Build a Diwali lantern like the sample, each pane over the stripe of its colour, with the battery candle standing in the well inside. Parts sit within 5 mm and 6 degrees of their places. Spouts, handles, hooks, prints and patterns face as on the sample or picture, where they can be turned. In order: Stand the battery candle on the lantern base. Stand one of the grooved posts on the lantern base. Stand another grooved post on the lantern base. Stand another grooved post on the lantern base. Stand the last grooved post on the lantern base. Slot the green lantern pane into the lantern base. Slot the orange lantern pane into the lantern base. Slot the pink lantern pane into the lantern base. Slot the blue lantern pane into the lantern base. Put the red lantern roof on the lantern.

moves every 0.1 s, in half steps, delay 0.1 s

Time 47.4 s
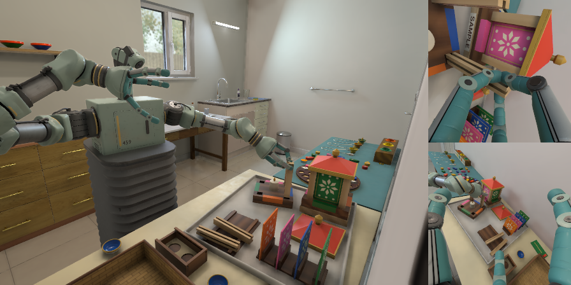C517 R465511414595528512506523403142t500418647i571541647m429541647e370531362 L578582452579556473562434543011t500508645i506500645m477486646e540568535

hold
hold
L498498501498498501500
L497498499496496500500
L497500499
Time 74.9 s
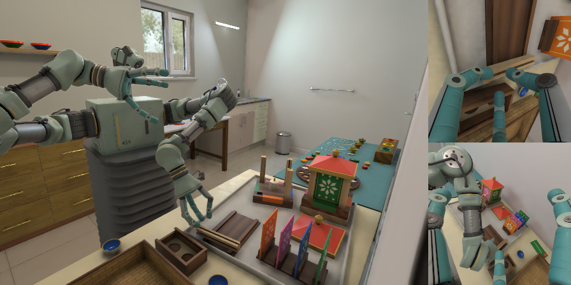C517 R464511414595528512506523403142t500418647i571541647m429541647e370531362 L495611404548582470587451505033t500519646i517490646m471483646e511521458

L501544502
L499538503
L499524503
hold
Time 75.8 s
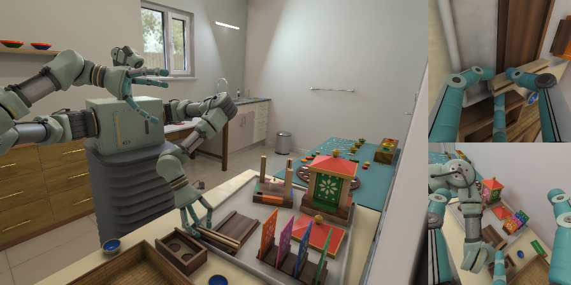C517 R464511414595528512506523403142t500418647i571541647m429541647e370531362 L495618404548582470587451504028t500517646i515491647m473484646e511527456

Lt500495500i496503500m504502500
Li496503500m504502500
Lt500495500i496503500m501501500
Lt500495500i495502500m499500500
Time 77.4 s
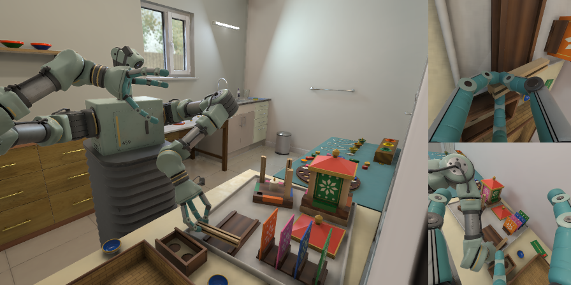C517 R464511414595528512506523403142t500418647i571541647m429541647e371531362 L496611404547583469588453507011t500505645i505497646m475486646e513522459

L543454545486470534500
L546462548484468539500
L549468549484468539500
L547470550484468539500
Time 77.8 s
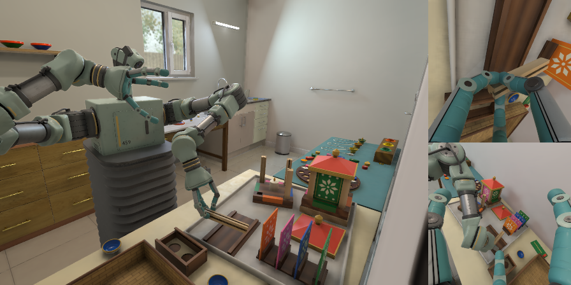C517 R465511414595528512506523403142t500418647i571541647m429541647e371531362 L503605411535589470593472525011t500505645i505497646m475486646e524519474

L546470548486468538500
L546470548486466538500
L549470549486466538500
L547470550484466539500
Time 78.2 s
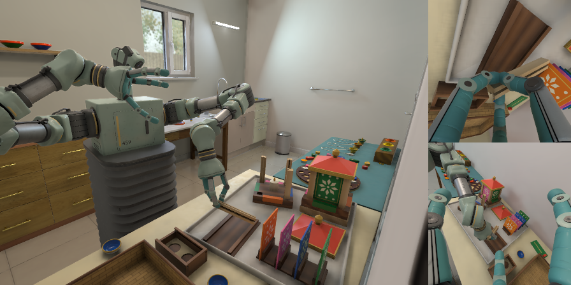C517 R465511414595528512506523403142t500418647i571541647m429541647e370531362 L510601419521592468590494543011t500505645i505497646m475486646e534520491

L547470550484468539500
L547472550484468539500
L547472550486468538500
L547472550486466538500
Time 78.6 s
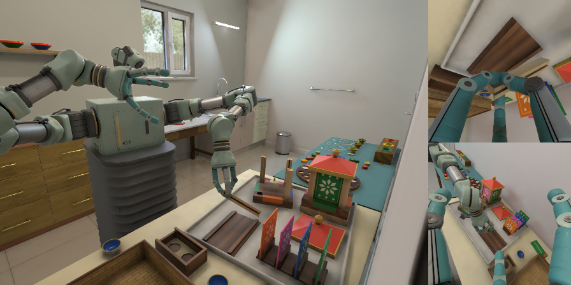C517 R465511414595528512506523403142t500418647i571541647m429541647e370531362 L517597426507592462580517558011t500505645i504497646m475486646e540523510

L546472548486466538500
L546470548484466539500
L546472548484466539500
L547472550484468539500
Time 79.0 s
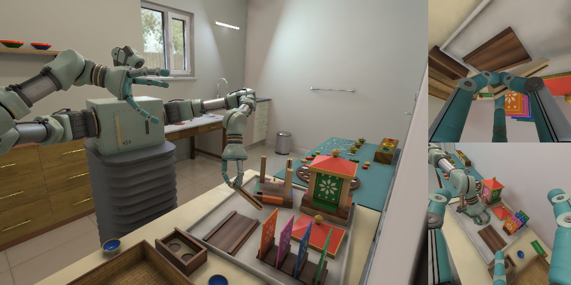C517 R465511414595528512506523403142t500418647i571541647m429541647e370531362 L524593433495589455562538569011t500505645i504497646m475486646e542527528

L545472551486468538500
L545472551486468538500
L544472549486466538500
L544472549484466539500
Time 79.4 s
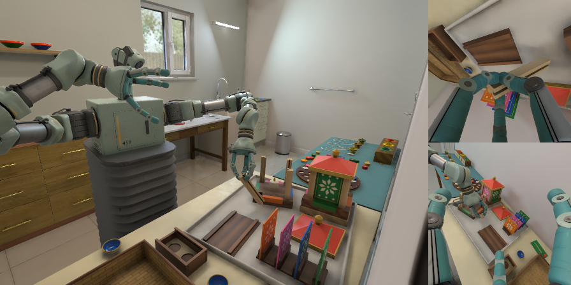C517 R465511414595528512506523403142t500418647i571541647m429541647e370531362 L532588441486583446539555574011t500505645i504497646m475486646e541532543

L544472549484466539500
L544472549484468539500
L544472549486468538500
L544472549486468538500
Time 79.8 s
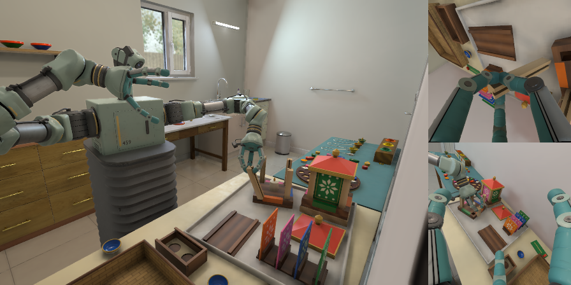C517 R465511414595528512506523403142t500418647i571541647m429541647e370531362 L539584448479574436512567574011t500505645i504497646m475486646e538537555

L542472550486466538500
L542474548486468538500
L539474547485468537500
L534484540485472532500
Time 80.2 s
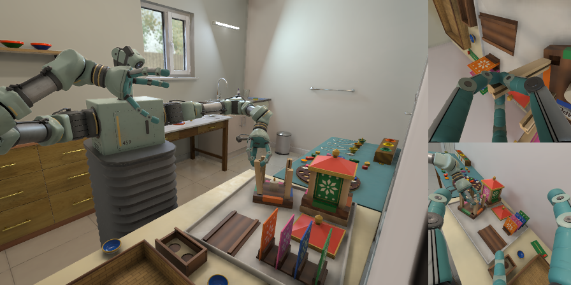C517 R465511414595528512506523403142t500418647i571541647m429541647e370531362 L546580455477564427484572568011t500505645i504497646m475486646e534540564

L526498532488478524500
L517508521494486516500
hold
L502504504
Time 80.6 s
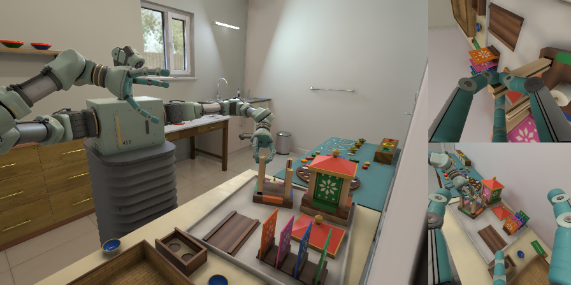C517 R465511415595528512506523403142t500418647i571541647m429541647e370531362 L550580460477558422469572562011t500505645i504497646m475486646e532542569

hold
L496498500500500500500
hold
hold
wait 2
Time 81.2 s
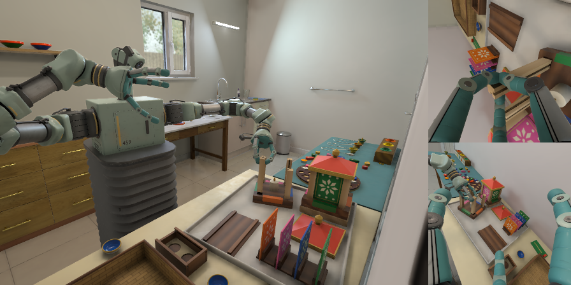C517 R465511414595528512506523403142t500418647i571541647m429541647e370531362 L550581460477558421469572562011t500505645i504497646m475486646e532542569

L492496497
hold
hold
hold
hold
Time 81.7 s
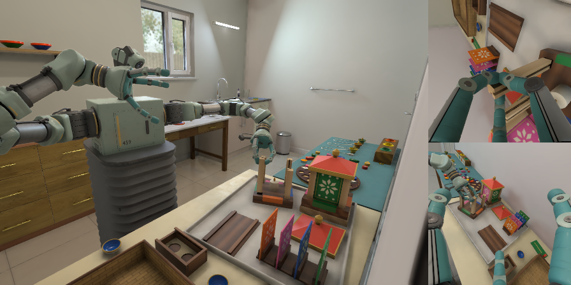C517 R465511414595528512506523403142t500418647i571541647m429541647e370531362 L549581459477558421469572562011t500505645i504497646m475486646e532542569

L497500499499502498500
L497504499499504498500
L497508499
L498510501
L498510501
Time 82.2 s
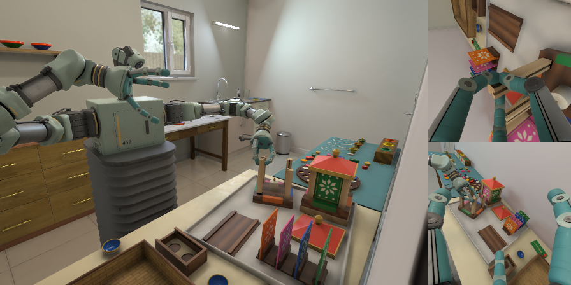C517 R465511414595528512506523403142t500418647i571541647m429541647e370531362 L549582459476558422470572562011t500505645i504497646m475486646e532543568

L498512501
L498518501
L498522501
L496520502t500477483
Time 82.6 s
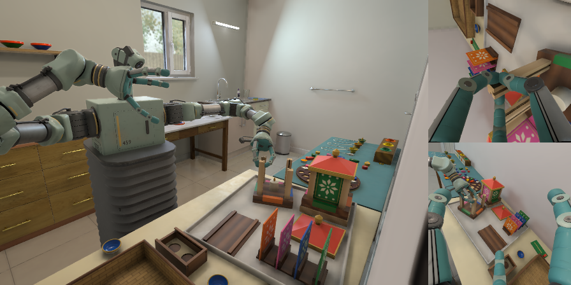C517 R465511414595528512506523403142t500418647i571541647m429541647e370531362 L550584459476557421471573562011t500505645i505496646m475485646e532543568

L496514502500500500500
hold
L498510501
hold
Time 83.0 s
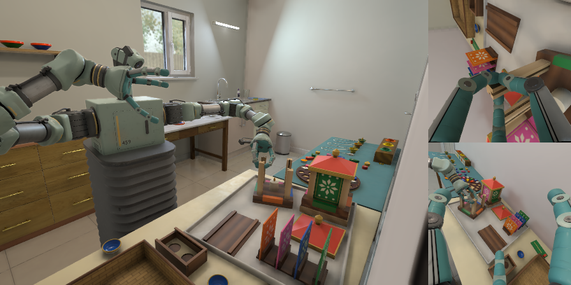C517 R465511414595528512506523403142t500418647i571541647m429541647e371531362 L549585459477557421471573561011t500504645i505496646m476484646e532543568

Lt500478484
L498514501
L496524502
L496536502501498502500
L496544502i471518472
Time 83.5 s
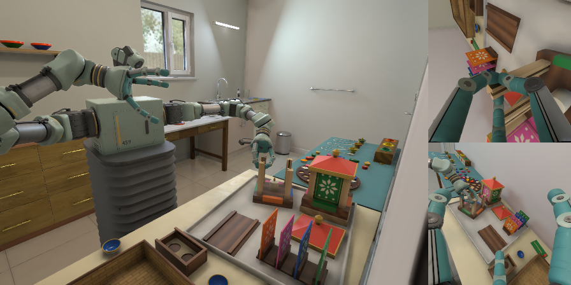C517 R465511414595528512506523403142t500418647i571541647m429541647e371531362 L549586459477556421471574561011t500504644i505496646m476483646e532544568

L497542503
L497534503
hold
hold
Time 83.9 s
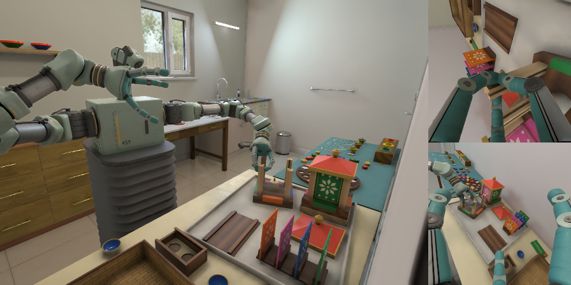C517 R464511414595528512506523403142t500418647i571541647m429541647e371531362 L549590459477555420470574560011t500504644i505496646m478481645e532545568

hold
hold
L498520505
L499524507
hold
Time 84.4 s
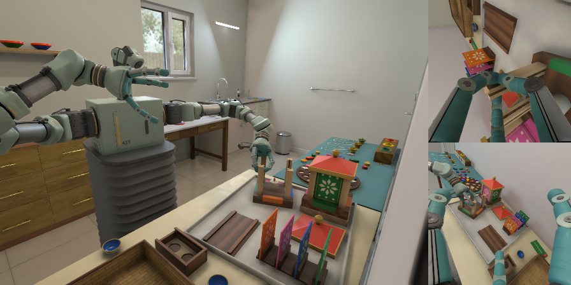C517 R464511414595528512506523403142t500418647i571541647m429541647e371531362 L549590459477555420470574560011t500504644i505496646m478481645e532545568

hold
hold
hold
Lt500512502i503500499m496499500
Lt500514502i508497500m490495500
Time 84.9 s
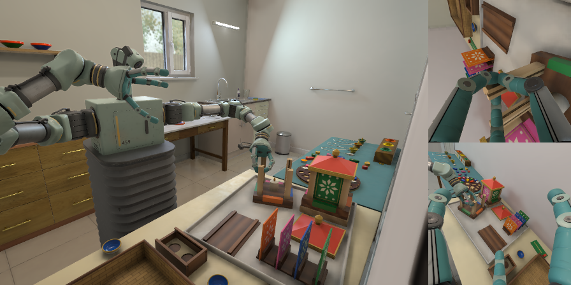C517 R464511414595528512506523403142t500418647i571541647m429541647e371531362 L549591459478556420470574560011t500504644i505496646m478480645e532545568

Lt500514502m490496499
L497514503i508495500m490495499
Li509495502m498501501
Li505497501m501505501
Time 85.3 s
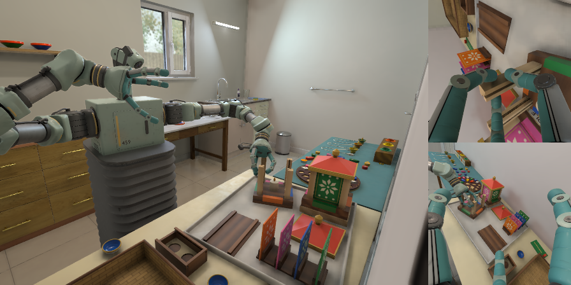C517 R464511414595528512506523403142t500418647i571541647m429541647e371531362 L550592459479559422471572563034t500518646i513493645m468475645e532544568

Lm503507501
Lm503506501
hold
hold
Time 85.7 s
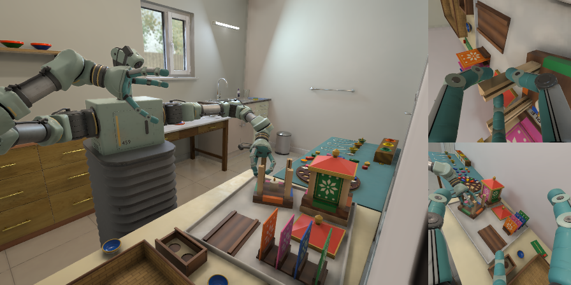C517 R464511414595528512506523403142t500418647i571541647m429541647e371531362 L550592459479560423471572563033t500519646i517490646m470482646e532544568

Lm500501500
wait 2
L498494510
L501476517
L504450526
L507428532
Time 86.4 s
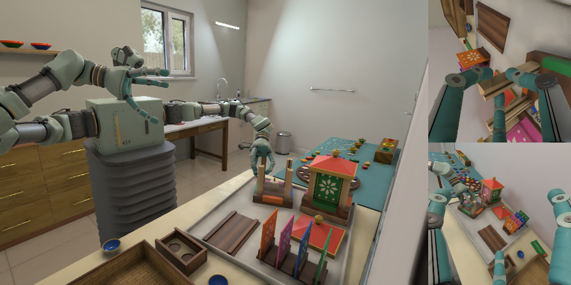C517 R465511414595528512506523403142t500418647i571541647m429541647e371531362 L550591460478559422471572563032t500519646i517490646m471483646e531544569

L503410527
L500408520
L497418508
L499438503
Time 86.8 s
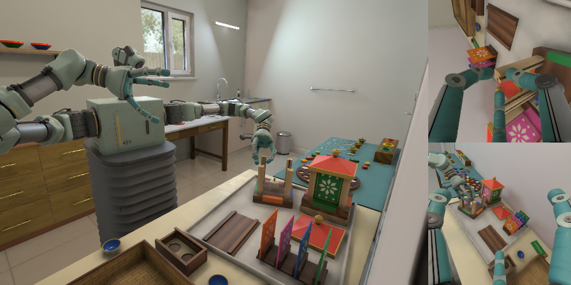C517 R465511415595528512506523403142t500418647i571541647m429541647e370531362 L551578465477557421470573561032t500519646i517490646m471483646e529543573

L498462501
L498478501
hold
hold
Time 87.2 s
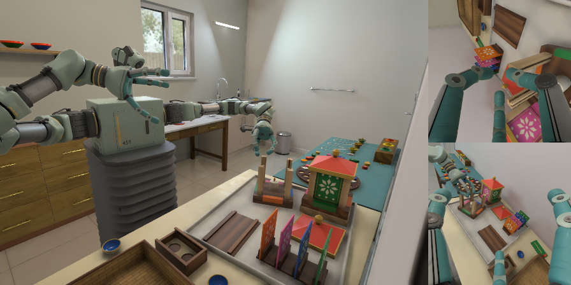C517 R465511414595528512506523403142t500418647i571541647m429541647e371531362 L551572465477557421469573561032t500519646i517490646m471483646e529542573

hold
hold
B500500502
B500499507
B500498515
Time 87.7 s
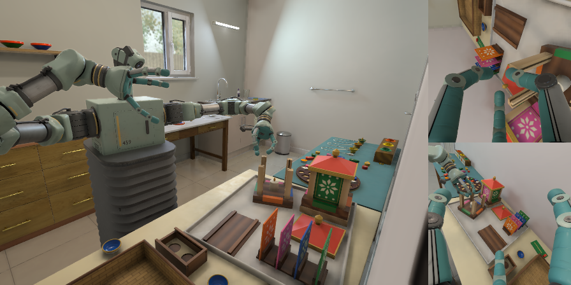C517 R465511415595528513506523403142t500418647i571541647m429541647e371531361 L551572465477557421469573561032t500519646i517490646m471483646e529542573

B499497524
B499496532
B499496540
B499495548
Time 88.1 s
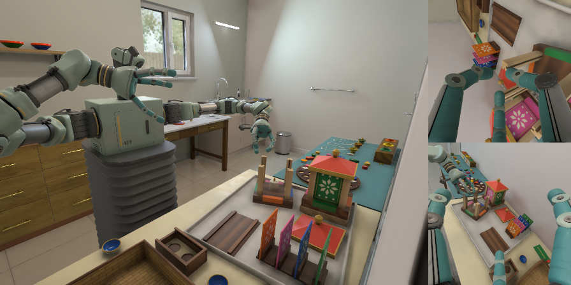C517 R470511418594528519513523404142t500418647i571541647m429541647e381531358 L552572475483557419465573559032t500519646i517490646m471483646e521542583

B498494555
B498492562
B498492567
B498491573
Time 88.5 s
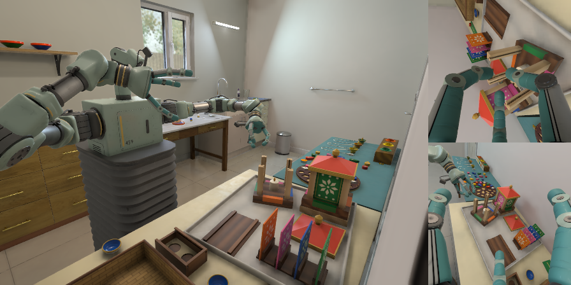C517 R479511428590528534528523407142t500418647i571541647m429541647e402531355 L551572497496557418456573552032t500519646i517490646m471483646e502542599

B498491578
B498490582
B498490585
B498490588
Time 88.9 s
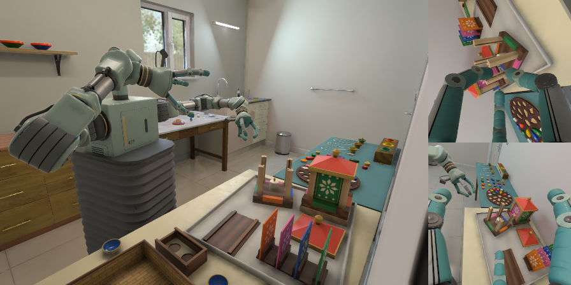C517 R488511444580528553548523415142t500418647i571541647m429541647e430531356 L544572527514557419446573542032t500519646i517490646m471483646e473542616

B498490590
B498490590
B498489590
B498489590
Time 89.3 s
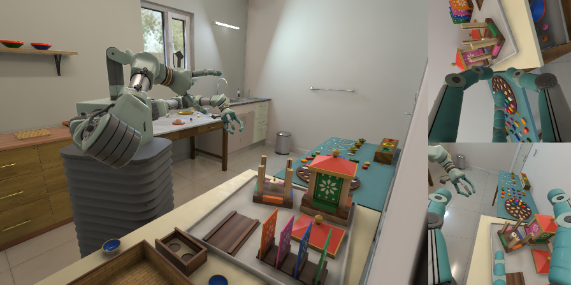C517 R495511464565528571567523430142t500418647i571541647m429541647e460531364 L528572558533557425437573527032t500519646i517490646m471483646e437542627

B498489589
B498490586
B498491582
B498491578
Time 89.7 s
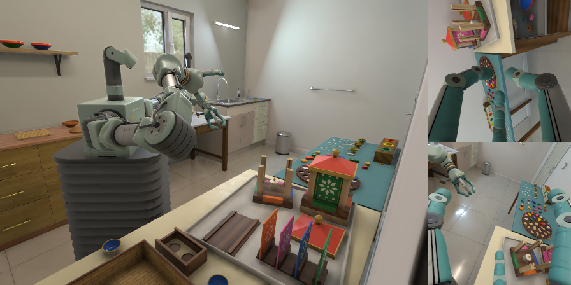C517 R496511485545528585582523448142t500418647i571541647m429541647e487531379 L506572584551557435433573511032t500519646i517490646m471483646e401542629

B498491574
B498492569
B498493563
B498494556
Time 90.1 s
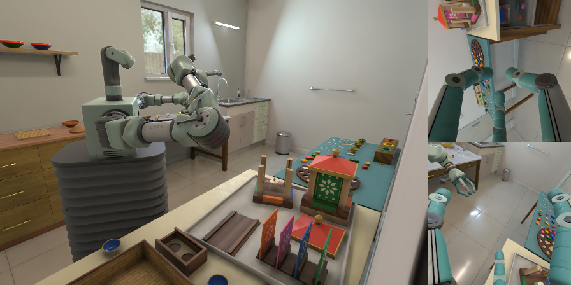C517 R493511502527528592591523466142t500418647i571541647m429541647e505531396 L483572601563557447432573497032t500519646i517490646m471483646e372542624

B499494549
B499495542
B499496534
B499497526
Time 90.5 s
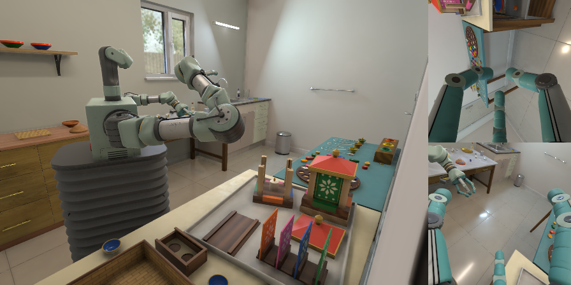C517 R490511512515528595595523478142t500418647i571541647m429541647e515531408 L466572609569557455433573488032t500519646i517490646m471483646e355542618

B500498517
B500499509
hold
hold
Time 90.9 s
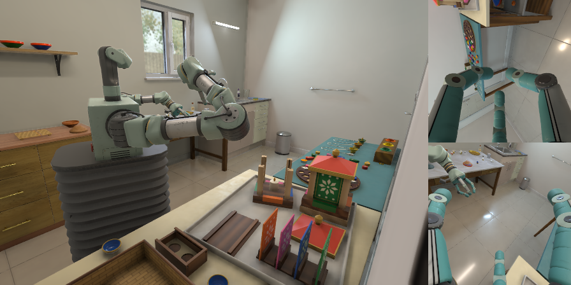C517 R488511516511528595596523482142t500418647i571541647m429541647e517531412 L460572611571557459433573485032t500519646i517490646m471483646e350542616

hold
R518498490500506506500t500502500i499499500m501499500
R540498486501512513500t500510500i492495500m508495500
R571498479500522522500t500512500i490494500m510494500
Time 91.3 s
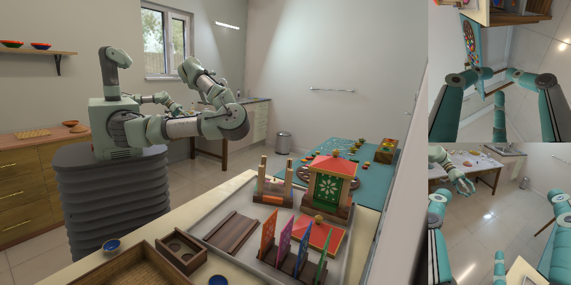C517 R491511515512528595595525480142t500421647i568539647m432539647e517532410 L460572611571557458433573485032t500519646i517490646m471483646e350542616

R594500471502530530500t500511500i491495500m509495500
R610500467501534534500t500507499i491495499m509495499
R615502463500536537500t500506500i491495500m509495500
R616502462500538537500t500505500i491495500m509495500
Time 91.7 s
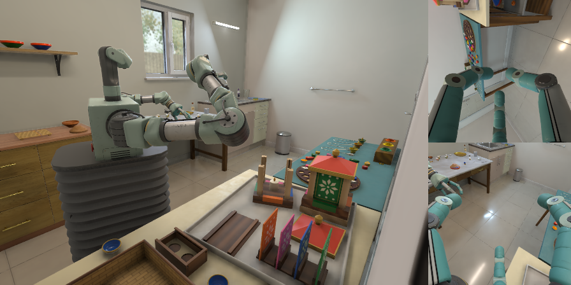C517 R507511511523531592584541465114t500434647i556532647m444532647e515534405 L460572611571557458433573485032t500519646i517490646m471483646e350542616

R616504460500538537500t500506500i490494500m510494500
R614506457502538536500t500507500i490494500m510494500
R613508455503538538500t500508500i490494500m510494500
R611512449503538538500t500508500i490494500m510494500
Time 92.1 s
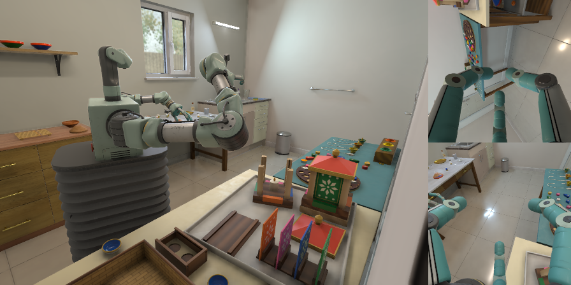C517 R525512505534536587566557450091t500442647i545526647m455526647e514536400 L460572611571557458433573485032t500519646i517490646m471483646e350542616

R610514447503538538500t500508500i490494500m510494500
R608516442502538536500t500508500i490494500m510494500
R605520439504538535500t500508500i489494500m511494500
R601524432504540535500t500511500i489494500m511494500
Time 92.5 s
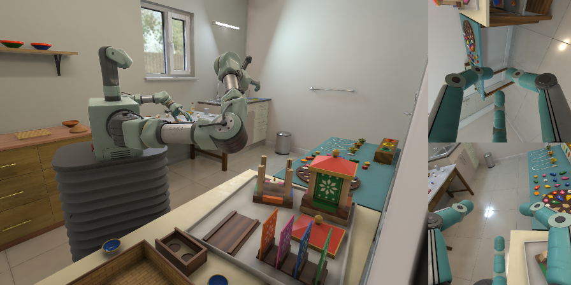C517 R543515496543543579541569440067t500452647i533519647m467519647e513536397 L460572611571557458433573485032t500519646i517490646m471483646e350542616

R597528427505540537500t500512500i489494500m511494500
R595532421505538537500t500512500i489494500m511494500
R590534419505538537500t500512500i495497500m505497500
R584538415505538537500t500512500i495497500m505497500
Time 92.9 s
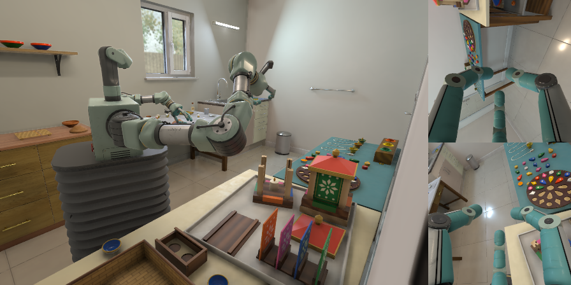C517 R559521485549551571513576436040t500466647i521512647m479512647e511537394 L460572611571557458433573485032t500519646i517490646m471483646e350542616

R579540413506538534500t500512500
R574542408506538534500t500506498i489494496m511494496
R569544406506538534500t500503500i499500500m501500500
R566546403506540536500t500502500
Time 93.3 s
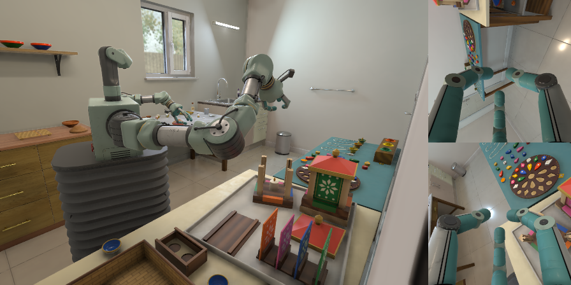C517 R572528471552559562485578439023t500476646i515509645m485509645e509538390 L460572611571557458433573485032t500519646i517490646m471483646e350542616

R561548401508540536500
R555550399508540536500
R549552395508540534500i501500500m499500500
R543552395508540534500
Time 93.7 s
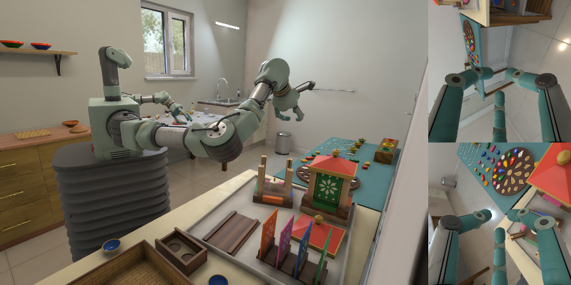C517 R581536455552567553457574449028t500478646i519511647m481511647e507539387 L460572611571557458433573485032t500519646i517490646m471483646e350542616

R538552393508540534500
R533552393509540533500
R527554393509540533500
R520556392509540533500
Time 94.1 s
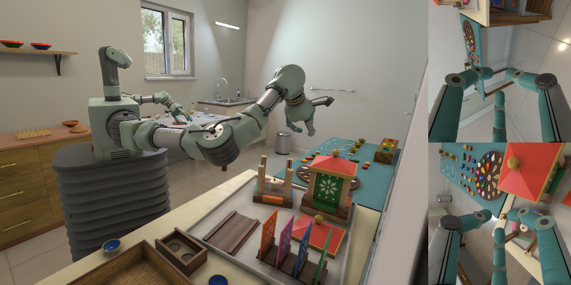C517 R587545438550574546435567464028t500478646i519511647m481511647e505540383 L460572611571557459433573485032t500519646i517490646m471483646e350542616

R515556390509540533500
R508556390509540533500
R504554390511540532500
R498554390511540532500
